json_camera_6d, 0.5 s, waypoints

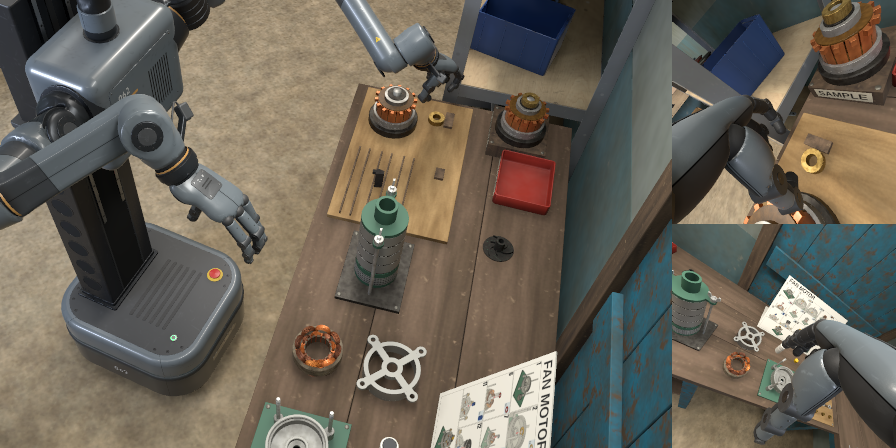R -177 6 1180, -5 60 80, 91 36 -20, 96, tips 17 -13 122, 29 106 123, 6 107 125, -18 107 121. L 249 -318 1803, -7 61 79, -75 49 -45, 33, tips 17 -12 110, 27 -80 112, 6 -44 75, -13 -40 67. Base. Camera 2143, 5 -60 -80
{"right": {"position": [-0.177, 0.006, 1.180], "rotation": [0.406, -0.719, 0.564, 0.912, 0.355, -0.203], "gripper": 0.096, "thumb": [0.017, -0.013, 0.122], "index": [0.029, 0.106, 0.123], "middle": [0.006, 0.107, 0.125], "ring": [-0.018, 0.107, 0.121]}, "left": {"position": [0.249, -0.318, 1.803], "rotation": [0.662, 0.623, -0.417, -0.745, 0.493, -0.449], "gripper": 0.033, "thumb": [0.017, -0.012, 0.110], "index": [0.027, -0.080, 0.112], "middle": [0.006, -0.044, 0.075], "ring": [-0.013, -0.040, 0.067]}, "base": [0.000, 0.000, 0.000]}

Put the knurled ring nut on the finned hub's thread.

{"right": {"position": [-0.177, 0.007, 1.180], "rotation": [0.405, -0.719, 0.564, 0.912, 0.355, -0.203], "gripper": 0.096, "thumb": [0.017, -0.013, 0.122], "index": [0.029, 0.106, 0.124], "middle": [0.006, 0.107, 0.125], "ring": [-0.018, 0.107, 0.121]}, "left": {"position": [0.255, -0.294, 1.835], "rotation": [0.979, 0.193, -0.071, -0.197, 0.784, -0.589], "gripper": 0.034, "thumb": [0.017, -0.012, 0.110], "index": [0.027, -0.081, 0.112], "middle": [0.006, -0.044, 0.074], "ring": [-0.013, -0.040, 0.066]}, "base": [0.000, 0.000, 0.000]}
